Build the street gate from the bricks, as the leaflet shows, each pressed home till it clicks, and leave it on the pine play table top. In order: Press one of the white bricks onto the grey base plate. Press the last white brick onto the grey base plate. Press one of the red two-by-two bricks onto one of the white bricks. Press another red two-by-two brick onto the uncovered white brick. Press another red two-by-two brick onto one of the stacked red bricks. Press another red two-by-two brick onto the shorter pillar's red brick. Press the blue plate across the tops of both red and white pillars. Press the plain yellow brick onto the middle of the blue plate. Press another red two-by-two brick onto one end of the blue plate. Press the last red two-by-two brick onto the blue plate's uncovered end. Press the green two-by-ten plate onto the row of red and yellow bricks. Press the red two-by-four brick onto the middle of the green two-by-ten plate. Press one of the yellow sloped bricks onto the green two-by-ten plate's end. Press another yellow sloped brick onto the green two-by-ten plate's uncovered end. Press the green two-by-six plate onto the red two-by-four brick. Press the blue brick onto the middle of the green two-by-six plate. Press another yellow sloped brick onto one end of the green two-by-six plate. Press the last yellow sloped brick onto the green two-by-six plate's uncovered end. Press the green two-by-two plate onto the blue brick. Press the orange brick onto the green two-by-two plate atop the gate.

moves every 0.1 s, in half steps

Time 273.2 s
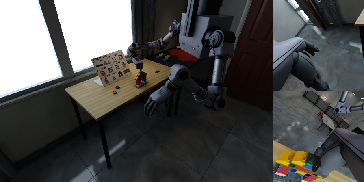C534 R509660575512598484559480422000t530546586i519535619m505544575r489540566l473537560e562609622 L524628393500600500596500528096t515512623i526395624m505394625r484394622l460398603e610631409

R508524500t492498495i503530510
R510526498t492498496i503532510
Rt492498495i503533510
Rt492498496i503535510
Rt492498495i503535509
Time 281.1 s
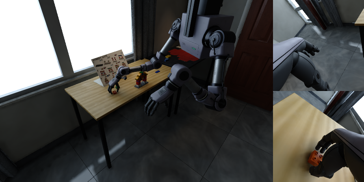C534 R444695535500600500415500448042t515520624i523577626m505577625r489540565l473538559e543631555 L525628393500600500596500528096t515512623i526395624m505394625r484394622l460398603e610631409

Rt500501500i500495500m500496500r500500501
R500500500t500498501i500495500m500496501l500500501
Rt500506500i499491499m500491500
Rt500510500i499490500m500489500
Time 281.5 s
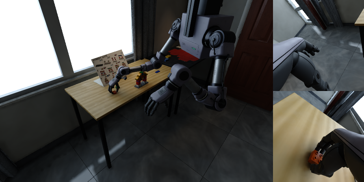C534 R444695536499600500415499448031t515523624i522569625m505570625r489540566l473538560e543631555 L525628393500600500596500528096t515512623i526395624m505394625r484394622l460398603e610631409

Rt500511500i499489500m500489500
Rt501512497i500496499m500496498r500500499l500500499
Rt503530489i499489495m500489494r500500497l500500497
Rt506545478i499481491m500482489
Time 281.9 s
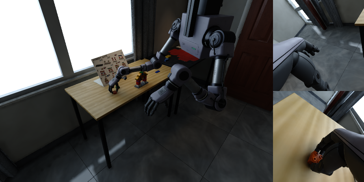C534 R444695535500600500415500448027t515526625i522567626m505567625r489540565l473538558e543631555 L525628393500600500596500528096t515512623i526395624m505394625r484394622l460398603e610631409

Ri498479492m500480490r500500497
Rt505543479i498475491m500476489r500500497l500500498
Rt505542479l500500498
R500498500r500500497l500500498
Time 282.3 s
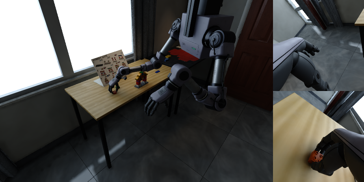C534 R444695535500600500415500448025t514527624i522567625m505568625r489540561l473538556e543631555 L525628393500600500596500528096t515512623i526395624m505394625r484394622l460398603e610631409

R500484500500498500500r500500497l500500498
R505468503500494500500
R524452515500480500500r500501497l500501498
R546446528500466498500
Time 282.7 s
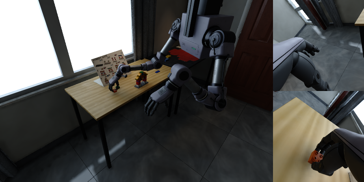C534 R446689537499600500418499442025t514527624i522567625m505568625r488540558l473538553e545632558 L525628393500600500596500528096t515512623i526395624m505394625r484394622l460398603e610631409

R563442536500452498500
R568442541500444498500t507543478r500501499l500501498
R573442544500440498500
R575446543500442498500
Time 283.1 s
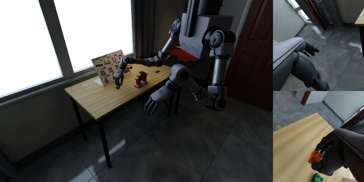C534 R460677545499600501446500416025t514527624i522567625m505568625r488542556l472539551e551634575 L525628393500600500596500528096t515512623i526395624m505394625r484394622l460398603e610631409

R577448545500440498500
R575452543498440499500
R575454545497438497500
R576456547499438496500
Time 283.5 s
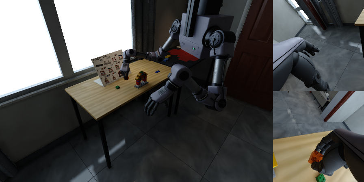C534 R477666555499600500488500401025t514528624i522567625m505568625r488542556l472539551e555628595 L525628393500600500596500528096t515512623i526395624m505394625r484394622l460398603e610631409

R575458545499440496500
R577458545500438498500
R575462545500440498500
R575464545499440496500
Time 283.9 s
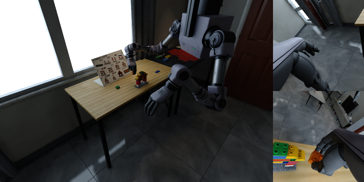C534 R493657565498600501533501406025t514528624i522567625m505568625r488542556l472539551e558617612 L525628393500600500596500528096t515512623i526395624m505394625r484394622l460398603e610631409

R570470540499446496500
R563478536500450498500
R553486532500458498500
R539496525499468496500
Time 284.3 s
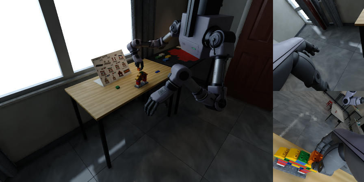C534 R507652573499600500565501424025t514528624i522567625m505567625r488542556l472539551e561607623 L525628393500600500596500528096t515512623i526395624m505394625r484394622l460398603e610631409

R525504516500478498500
R515508509500488498500
R507508502
hold
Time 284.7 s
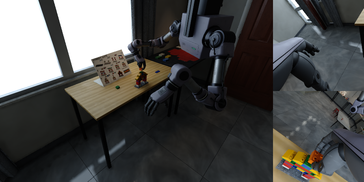C534 R510653575500600500573500431025t514528624i522567625m505567625r488542556l472539551e562606624 L525628393500600500596500528096t515512623i526395624m505394625r484394622l460398603e610631409

hold
hold
R500504502
R502508501500502498500
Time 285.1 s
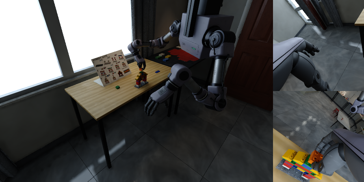C534 R510654575500600500573500431025t514528624i522567625m505567625r488542556l472539551e562606624 L525628393500600500596500528096t515512623i526395624m505394625r484394622l460398603e610631409

R502510500
R500510500
R500508500
R500508500
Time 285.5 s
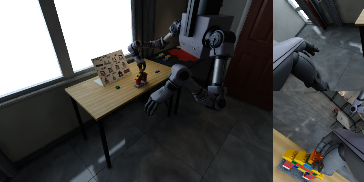C534 R511656575501600499572499431025t514528624i522567625m505567625r488542556l472539551e563608623 L525628393500600500596500528096t515512623i526395624m505394625r484394622l460398603e610631409

R500508500t508543479r500501500l500501500
R500506498
R500506500
R500506500
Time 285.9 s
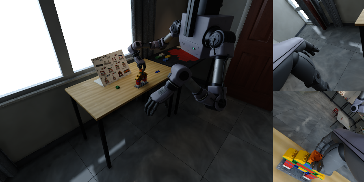C534 R511657575501600500572499431025t517527624i522567625m505566625r488543556l472540551e563609622 L525628393500600500596500528096t515512623i526395624m505394625r484394622l460398603e610631409

R500506500
R500506500
R500508500
R502512500
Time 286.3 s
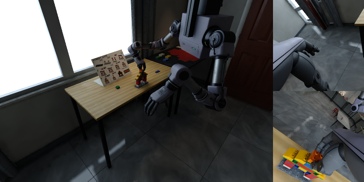C534 R511658575501600499572499431025t517527624i522567625m505566625r488543556l472540551e563610621 L525628393500600500596500528096t515512623i526395624m505394625r484394622l460398603e610631409

R504514499
R504518499t504543478m500478490
R504520499
R506522499
hold
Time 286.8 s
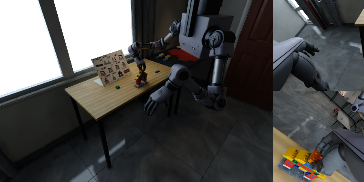C534 R511658575501600499572499431025t517527624i522567625m505566624r488543556l472540551e564610621 L525628393500600500596500528096t515512623i526395624m505394625r484394622l460398603e610631409

hold
R502510500
R500498500
R500496500
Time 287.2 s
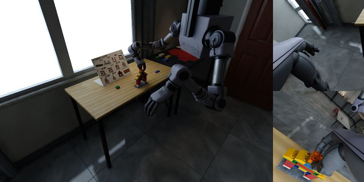C534 R511658575501600500572499431025t516527624i522567625m505566625r488543556l472540551e563610622 L525628393500600500596500528096t515512623i526395624m505394625r484394622l460398603e610632409

R500492500
R500492500
R500494500
hold
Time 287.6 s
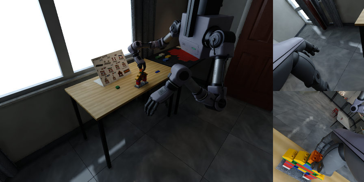C534 R511656575501600499572499431025t516527624i522567625m505566625r488543556l472540551e563609622 L525628393500600500596500528096t515512623i526395624m505394625r484394622l460398603e610631409

hold
hold
R498500500500494502500
R498500499499490502500
R500502498498492500500
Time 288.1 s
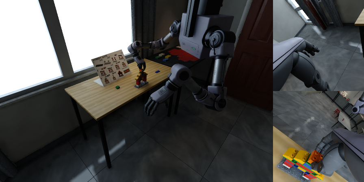C534 R510656575500600499575499434025t516527624i522567625m505566625r488543556l472540551e562610622 L525628393500600500596500528096t515512623i526395624m505394625r484394622l460398603e610631409

hold
R500504500
R500504500
R500504500
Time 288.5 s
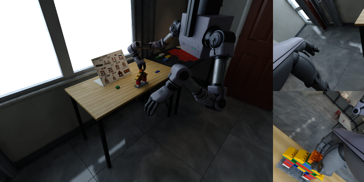C534 R510657575500600499576499434025t516527624i522567625m505566625r488543556l472540551e562611621 L525628393500600500596500528096t515512623i526395624m505394625r484394622l460398603e610631409

R500504500
R500506500
R500508500
R502508500
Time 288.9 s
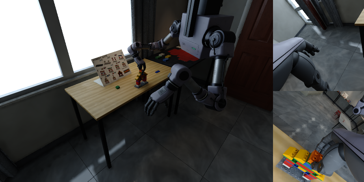C534 R510658575500600499576499435025t516527624i522567625m505566625r488543556l472540551e563612620 L525628393500600500596500528096t515512623i526395624m505394625r484394622l460398603e610631409

R502508500
R504512499
R504516501
R504516501
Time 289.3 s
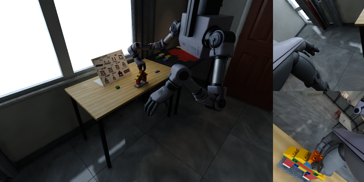C534 R510659575500600499576499435025t516527624i522567625m505566625r488543556l472540551e563612619 L525628393500600500596500528096t515512623i526395624m505394625r484394622l460398603e610631409

R504514501
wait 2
R502506500
R500498500t503534486i499482494m500484493
R500498500t501512497i500494499m500494498
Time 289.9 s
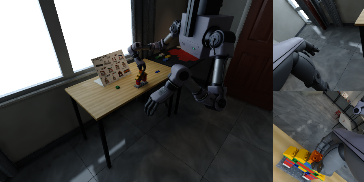C534 R510659575500600499576499434025t516527624i522567625m505566625r488543556l472540551e563612619 L525628393500600500596500528096t515512623i526395624m505394625r484394622l460398603e610632409

R500498500t500499500i500501500m500499500
Rm500501500
Ri500501500
Rt500501500i500501500m500501500
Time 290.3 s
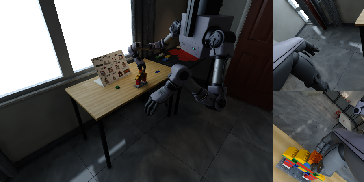C534 R510658575500600499576499434030t516523625i522569625m505568625r488543556l472540551e563612620 L525628393500600500596500528096t515512623i526395624m505394625r484394622l460398603e610631409

Rt500499500i500503500m500503500
Rt500494500i501507500m500507500r500499503l500499502
Rt500491499i501509500m500509500r500498506l500499504
Rt499494500i501506500m500506500r500497507l500499504
Rt499498500i500502500m500502500r500498506l500499505
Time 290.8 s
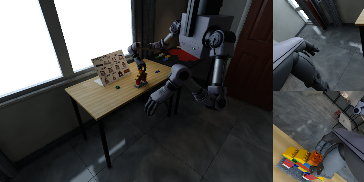C534 R510658575500600499576499434046t516516624i523577625m505576625r489541561l473539554e563612620 L525628393500600500596500528096t515512623i526395624m505394625r484394622l460398603e610631409

Ri500499500r500499504l500499504
R500498500t500501500l500499504
R500486500
R499470496500502500500t500499500i500502500m500502500r500500501
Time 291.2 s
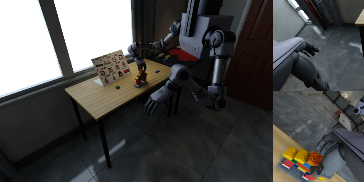C534 R511657575500600499576499434045t515517624i523576625m505576625r489540565l473538559e563611620 L525628393500600500596500528096t515512623i526395624m505394625r484394622l460398603e610631409

R491456473500516500500t500495500i501505500m500505500
R484452446500532500500t500492500i501509500m500509500
R477454425500544500500t500489500i501510500m500511500
R474458414502550500500i501508500
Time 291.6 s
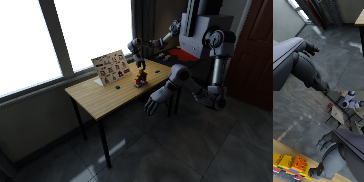C534 R508647565500600500561500420060t515510624i524585625m505585625r489540566l473538559e560610620 L525628393500600500596500528096t515512623i526395624m505394625r484394622l460398603e610631409

R474464414500550500500
R479474423498544500500
R483484440500536500500t500499500
R486492454500528500500
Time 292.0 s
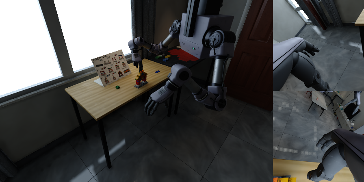C534 R503641548500600500531500405069t515505624i524589625m505589625r489540566l473538559e558620608 L525628393500600500596500528096t515512623i526395624m505394625r484394622l460398603e610632409

R490500468500520500500
R496506483500510502500
R500506492500504502500
hold
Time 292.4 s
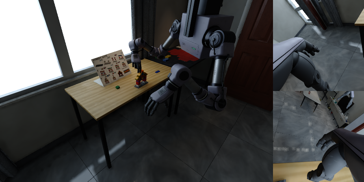C534 R502642543500600500521500402070t515504624i524589625m505589625r489540566l473538559e558625601 L525628393500600500596500528096t515512623i526395624m505394625r484394622l460398603e610631409

hold
hold
hold
hold
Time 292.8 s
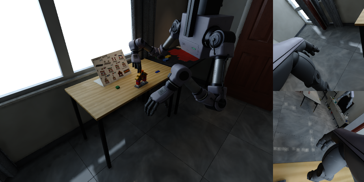C534 R502642543500600500521500402070t515504624i524589625m505589625r489540566l473538559e558626601 L525628393500600500596500528096t515512623i526395624m505394625r484394622l460398603e610631409

hold
hold
hold
hold
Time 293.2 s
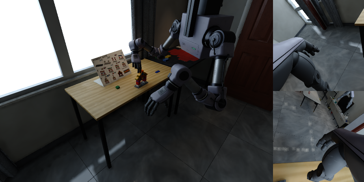C534 R502642543500600500521500402070t515504624i524589625m505589625r489540566l473538559e558625601 L525628393500600500596500528096t515512623i526395624m505394625r484394622l460398603e610631409

done
